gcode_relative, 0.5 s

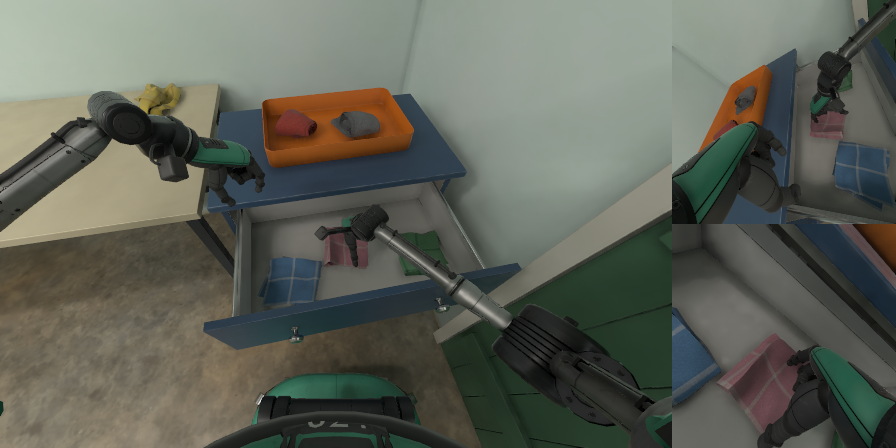R 519 -41 625, -16 -3 -99, 97 20 -16, 72, tips 15 -12 123, 15 105 123, 7 43 74, -10 41 67, -21 39 60. L 492 186 881, -1 2 -100, -63 77 2, 28, tips 15 -17 124, 15 -77 126, 6 -44 74, -10 -40 66, -21 -39 59. Base. Head 0 45. Camera 148 0 1254, 58 0 -81, 0 -100 0

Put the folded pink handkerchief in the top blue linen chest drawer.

T1 G91 G1 X0.5 Y-0.5 Z-9.4 A0.0 B0.0 C0.0 S71.9
T2 G91 G1 X0.0 Y0.0 Z0.0 A0.0 B0.0 C0.0 S28.1
